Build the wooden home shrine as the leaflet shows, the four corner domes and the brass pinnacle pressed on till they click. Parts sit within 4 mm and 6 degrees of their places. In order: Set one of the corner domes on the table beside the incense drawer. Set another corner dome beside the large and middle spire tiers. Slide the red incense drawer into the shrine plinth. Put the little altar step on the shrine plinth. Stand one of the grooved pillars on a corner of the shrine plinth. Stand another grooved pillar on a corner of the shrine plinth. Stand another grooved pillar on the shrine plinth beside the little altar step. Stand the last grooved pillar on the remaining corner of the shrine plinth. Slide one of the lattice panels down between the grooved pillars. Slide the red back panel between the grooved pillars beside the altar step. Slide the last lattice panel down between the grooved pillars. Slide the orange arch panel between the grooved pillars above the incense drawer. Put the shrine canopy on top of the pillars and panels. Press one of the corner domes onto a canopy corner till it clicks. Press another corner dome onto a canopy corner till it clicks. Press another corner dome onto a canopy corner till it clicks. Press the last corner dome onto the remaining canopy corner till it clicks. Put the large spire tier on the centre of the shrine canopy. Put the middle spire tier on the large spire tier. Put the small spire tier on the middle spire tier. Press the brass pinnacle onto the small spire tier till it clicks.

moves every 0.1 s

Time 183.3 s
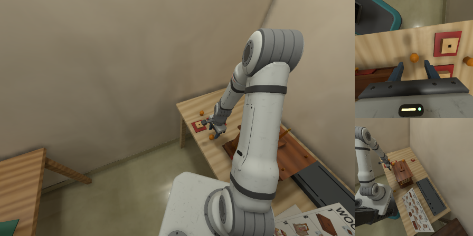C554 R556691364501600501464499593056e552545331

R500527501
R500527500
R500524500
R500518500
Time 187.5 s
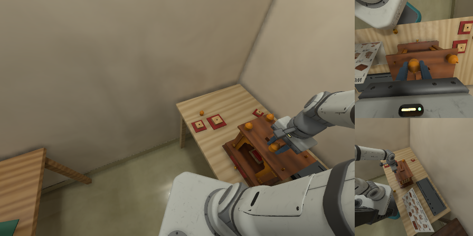C554 R593627311500600501462499593030e540515256

R529512460
R522513470
R513515483
R505513493
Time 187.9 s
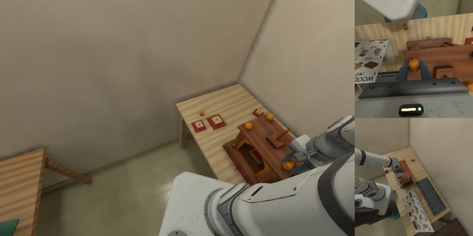C554 R604632296500600500461500592030e543515259

hold
hold
hold
hold
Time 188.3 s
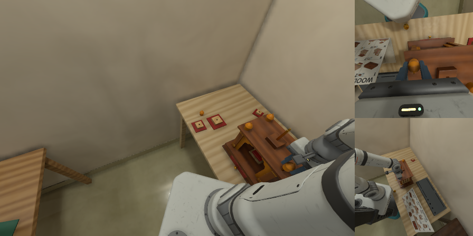C554 R604634295501600499461501592030e543515259

R501504500
R501507500
R500508501
R500507501
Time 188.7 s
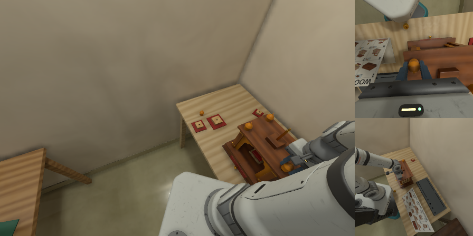C554 R604637295501600499461501592030e546515260

R500507500
R500507499
R500506500
R500505500
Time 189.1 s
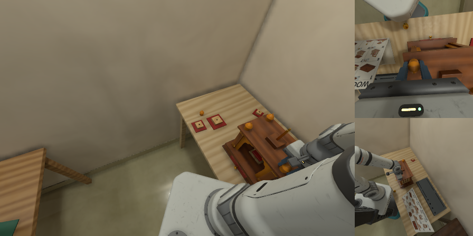C554 R604640295501600499461501592030e548515262

R500505500
R500506500
R500507500
R500509500
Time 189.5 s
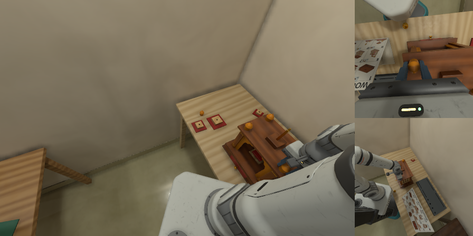C554 R605641295501600500461500592030e549515262

R500511500500500500500
R500513499
hold
R500512500
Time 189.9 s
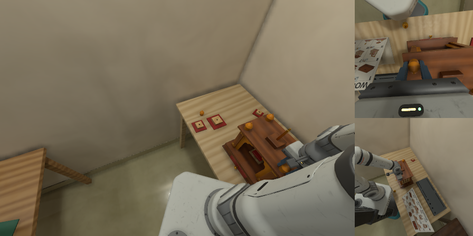C554 R605641295502600500461500592030e550515263

R499506500
R499502500
R500500499
hold
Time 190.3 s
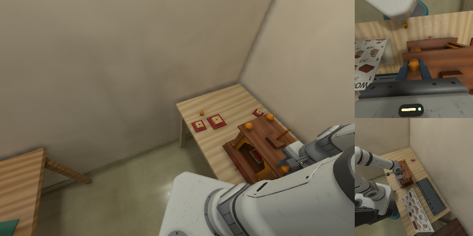C554 R604641295502600500461500592030e549515262

hold
R499500500
R499500500500500501526
hold
hold
